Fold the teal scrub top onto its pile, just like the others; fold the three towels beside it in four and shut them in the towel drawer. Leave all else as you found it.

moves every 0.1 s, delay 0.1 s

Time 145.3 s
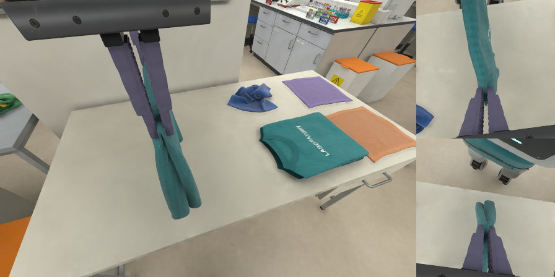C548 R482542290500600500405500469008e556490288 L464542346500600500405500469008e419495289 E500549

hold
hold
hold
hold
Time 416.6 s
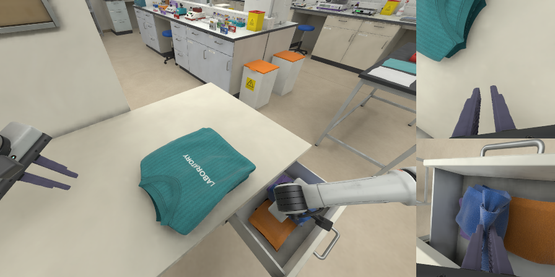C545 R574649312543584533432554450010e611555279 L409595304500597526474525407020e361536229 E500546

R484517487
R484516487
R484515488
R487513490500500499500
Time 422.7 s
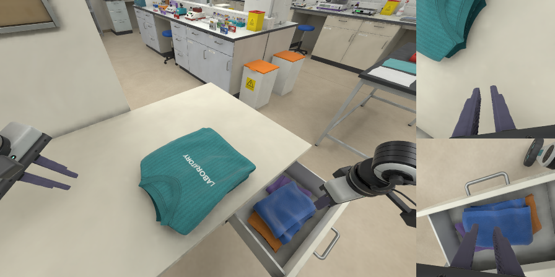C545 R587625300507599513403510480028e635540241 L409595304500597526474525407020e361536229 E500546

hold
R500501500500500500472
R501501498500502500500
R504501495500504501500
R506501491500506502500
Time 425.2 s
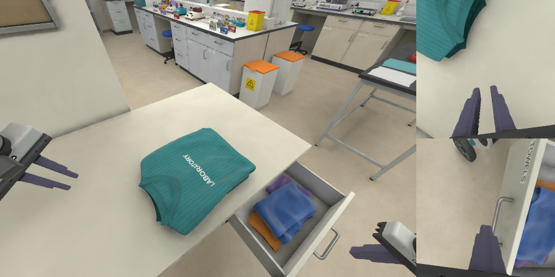C545 R606646272487597518439478576000e633534203 L409596304500597526474525407020e361536229 E500546

R500518500
R499519500
R499519500
R499519501e504502521
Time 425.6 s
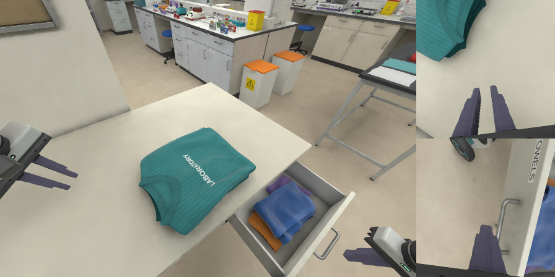C545 R605654272486597518441477577000e635536208 L409595304500597526474525407020e361536229 E500546

R499518501e503502522
R499515501e503503519
R499511501e502503514
R500506501
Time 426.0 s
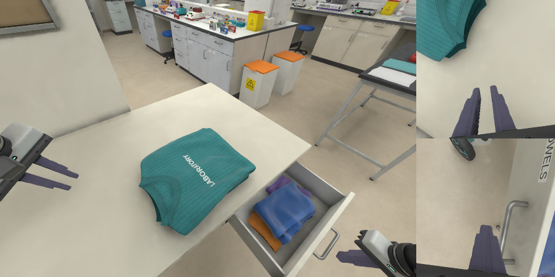C545 R605662272486597518441477577000e636538217 L409596304500597526474525407020e361536229 E500546

R500503500
hold
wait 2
R500500501
R499500502
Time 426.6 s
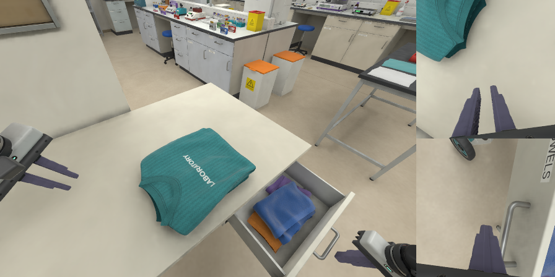C545 R605663273486597518441477577000e636538219 L409596304500597526474525407020e361536229 E500546

R498500504
R496500505
R496500505
R495500506
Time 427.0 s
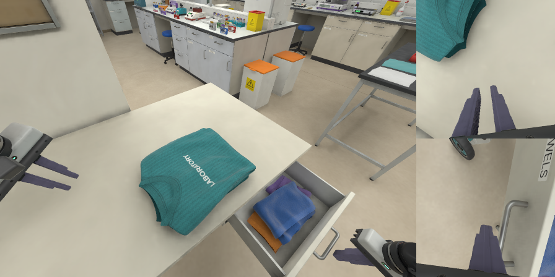C545 R604663274487597518441477577000e636539221 L409596304500597526474525407020e361536229 E500546

R495500507
R494499507
R494500507
R493500509
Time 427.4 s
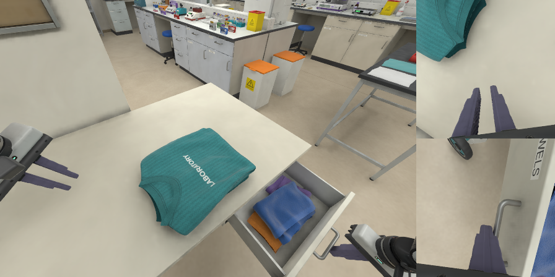C545 R602663277487598518441478577000e636540224 L409596304500597526474525407020e361536229 E500546

R491500513
R488500516
R488500517
R487500518
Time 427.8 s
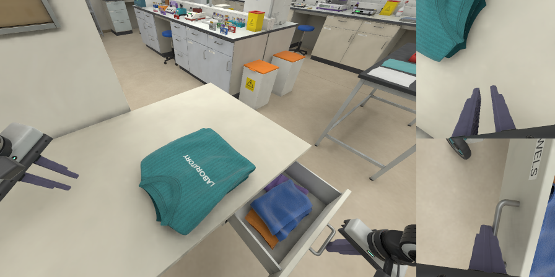C545 R599663280487598517441478578000e636541227 L409596304500597526474525407020e361536229 E500546

R486500519
R485499520
R485499521
R484499521
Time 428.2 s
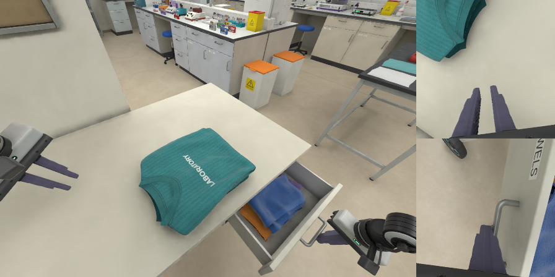C545 R594663287487598517441479578000e635544236 L409596304500597526474525407020e360536229 E500546

R484499522
R483499522
R484499522
R484499522
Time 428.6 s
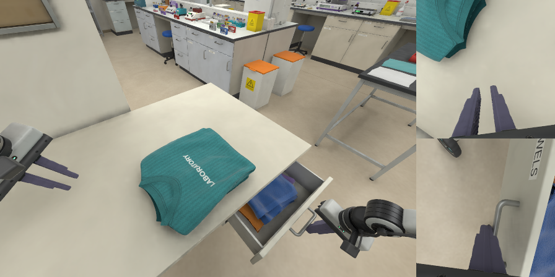C545 R589663294487598517441479578000e634545242 L409596304500597526474525407020e360536229 E500546

R484499522
R484499522
R485499521
R485499520
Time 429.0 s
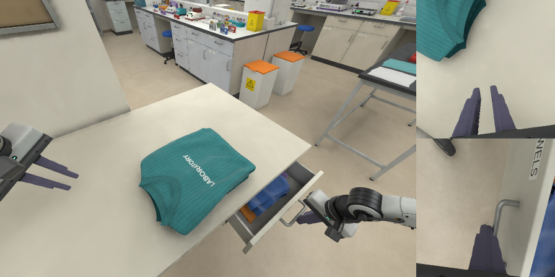C545 R583663302487598517441479578000e631548250 L409596304500597526474525407020e361536229 E500546

R486499519
R487499519
R488499517
R489499516
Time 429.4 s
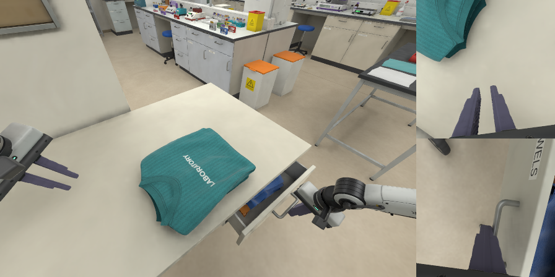C545 R578663308487598517441479578000e629549256 L409596304500597526474525407020e360536229 E500546

R490499514
R491499513501500501500
R492499511
R493499511
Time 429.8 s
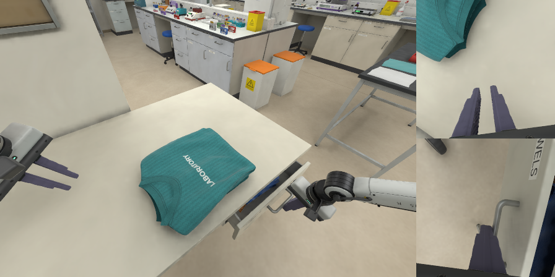C545 R575663313487598517441479578000e626551261 L409596304500597526474525407020e360536229 E500546

R493499510
R493499510
R494499509
R495499508
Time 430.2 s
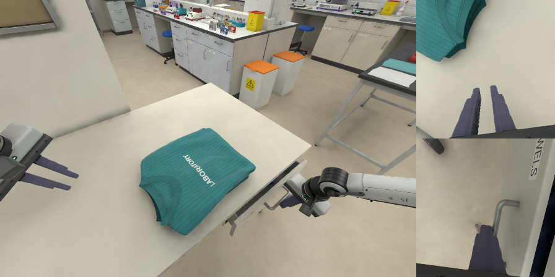C545 R573663316487598517441479578000e625551263 L409596304500597526474525407020e360536229 E500546

R496499507
R496499506
hold
hold
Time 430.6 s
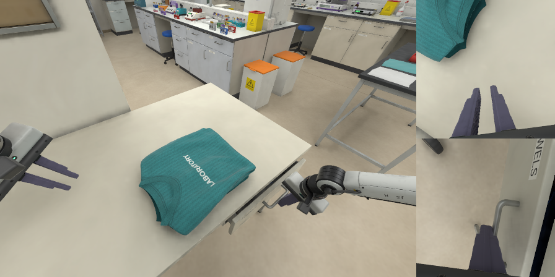C545 R572663317487598517441479578000e624552264 L409596304500597526474525407020e360536229 E500546

hold
R497499506
R495499507
R494499509
R493499510
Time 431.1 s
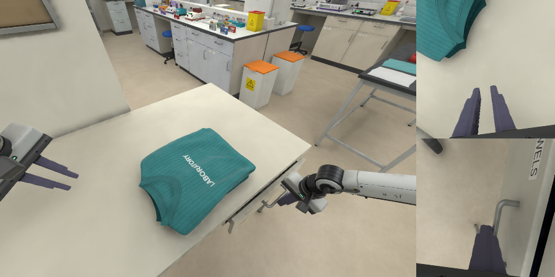C545 R571663318487598517441479578000e624552265 L409596304500597526474525407020e360536229 E500546

R493499511
R493499510
R494499509
R495499507
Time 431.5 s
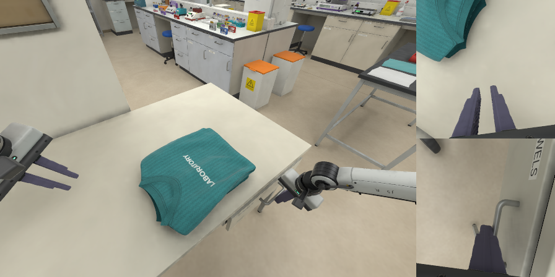C545 R569663321487598517441478578000e622553268 L409596304500597526474525407020e360536229 E500546

R496499506
R497499505
R498499504
R497499505
